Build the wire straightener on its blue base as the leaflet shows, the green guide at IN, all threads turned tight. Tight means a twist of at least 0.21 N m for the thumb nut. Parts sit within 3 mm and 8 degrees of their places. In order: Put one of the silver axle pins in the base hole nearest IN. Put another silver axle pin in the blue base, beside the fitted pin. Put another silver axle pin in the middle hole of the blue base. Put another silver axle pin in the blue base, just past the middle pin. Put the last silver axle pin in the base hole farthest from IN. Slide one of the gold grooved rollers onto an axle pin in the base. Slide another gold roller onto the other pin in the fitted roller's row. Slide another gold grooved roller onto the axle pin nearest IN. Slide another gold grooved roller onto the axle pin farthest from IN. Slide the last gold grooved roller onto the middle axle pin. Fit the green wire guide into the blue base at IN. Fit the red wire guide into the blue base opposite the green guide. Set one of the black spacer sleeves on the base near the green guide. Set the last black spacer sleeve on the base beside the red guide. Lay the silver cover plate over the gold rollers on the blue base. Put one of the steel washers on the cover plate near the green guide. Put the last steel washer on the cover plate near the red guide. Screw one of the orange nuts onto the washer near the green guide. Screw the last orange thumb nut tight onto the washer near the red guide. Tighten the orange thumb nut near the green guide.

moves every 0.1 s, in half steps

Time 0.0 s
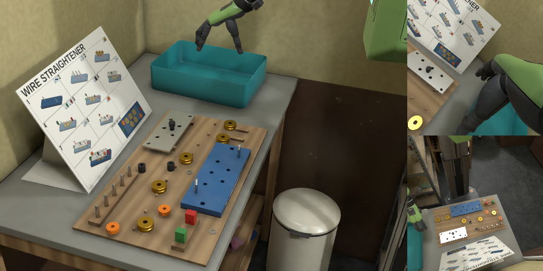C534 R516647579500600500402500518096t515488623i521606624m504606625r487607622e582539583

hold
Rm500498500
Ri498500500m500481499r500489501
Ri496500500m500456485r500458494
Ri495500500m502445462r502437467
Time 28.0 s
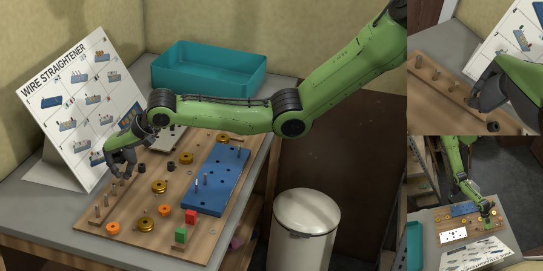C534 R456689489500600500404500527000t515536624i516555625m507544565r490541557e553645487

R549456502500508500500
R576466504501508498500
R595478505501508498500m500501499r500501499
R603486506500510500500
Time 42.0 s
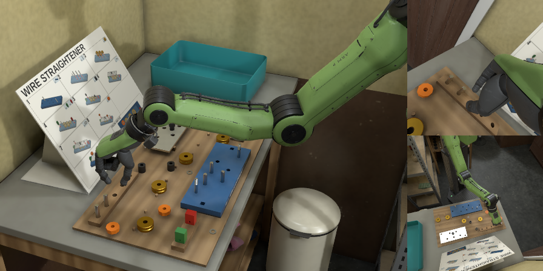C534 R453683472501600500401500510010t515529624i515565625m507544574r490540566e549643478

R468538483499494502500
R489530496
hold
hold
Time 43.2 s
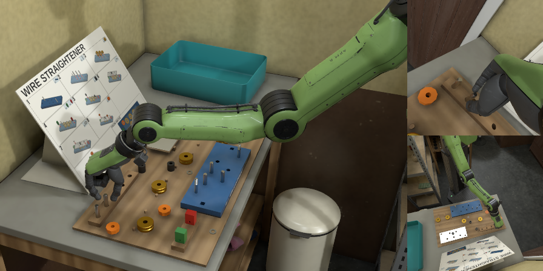C534 R449692470500600500400500508010t515529624i515565625m507544574r490540566e546640476

hold
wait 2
Rt500504500i501496500
Ri501495500
Rt500504500i501495500
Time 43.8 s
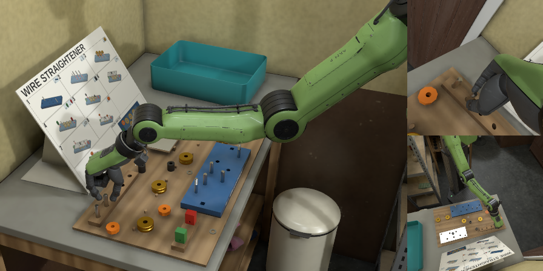C534 R449692470500600500400500508006t515532624i516562625m507544574r490540566e546640476

Rt500504500i500495500
Rt500504500i500495500
Rt499504500i500495500
Rt499500500i500498500
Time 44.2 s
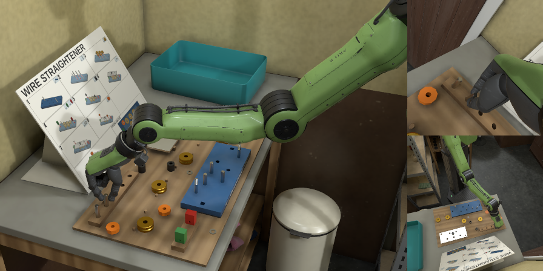C534 R449692470500600500400500508000t515535625i516558626m507544574r490540566e546640476

Rt500505498i501494498m500500499
Rt502510496i502489495m500500497r500500497
Rt502513495i502488495
Rm500500497r500500497
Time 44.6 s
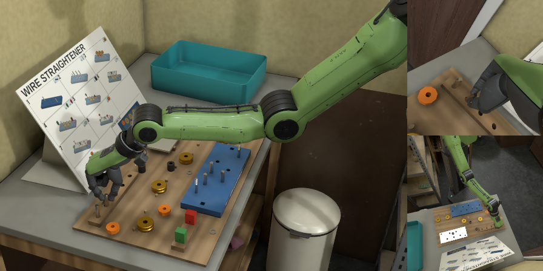C534 R449692470500600500400500508000t515536624i516556625m507544571r490540563e546640476

Rm500500497r500500497
Rm500500497
Ri502488496m500500497r500500497
hold
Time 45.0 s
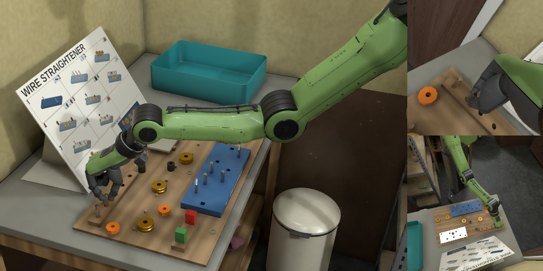C534 R449692470500600500400500508000t515536624i516556625m507544568r490540560e546640476

Rm500500497r500501497
hold
Rm500500497r500501498
hold
hold
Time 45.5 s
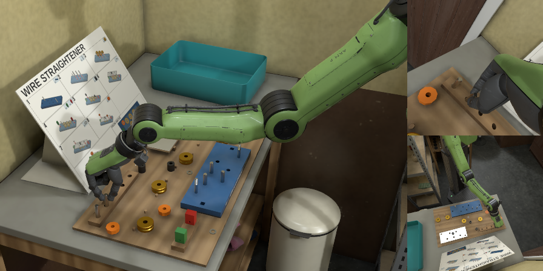C534 R449692470500600500400500508000t515536624i516556625m507544564r490541557e546640476

R502474501t502512497m500501498r500501499
R509450504500502500500
R537448516500506500500
R569464531500512500500
